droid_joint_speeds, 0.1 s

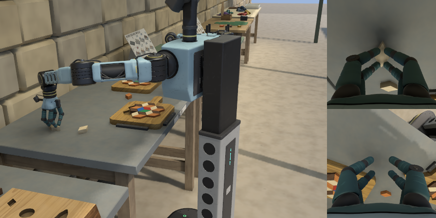R joints 67 87 -67 116 -90 91 76, 393 -389 115, 0 0 -100, -67 74 1, 31, tips 18 -24 131, 19 23 131, -19 24 131, -19 -24 131. L joints 90 46 -106 64 -83 76 -61, 572 355 34, 0 0 -100, 21 -98 0, 6, tips 19 13 129, 19 -10 129, -19 -10 129, -19 12 130. Torso joints 707. Base. Camera -699 1342 672, 52 -78 -35, -84 -55 -1

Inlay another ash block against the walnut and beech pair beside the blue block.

[0.00, 0.01, 0.00, 0.01, 0.00, 0.00, 0.00, 0.72, 0.000, 0.000, 0.000, 0.000, 0.000, 0.000, 0.000, 0.000, 0.000, 0.000, 0.000, 0.000, 0.30, 0.12, 0.00, 0.40, 0.01, 0.23, -0.06, 1.00, 0.000, 0.000, 0.000, 0.000, 0.016, -0.006, 0.000, 0.017, -0.006, 0.000, -0.010, -0.005, -0.001, 0.000, 0.000, 0.00]
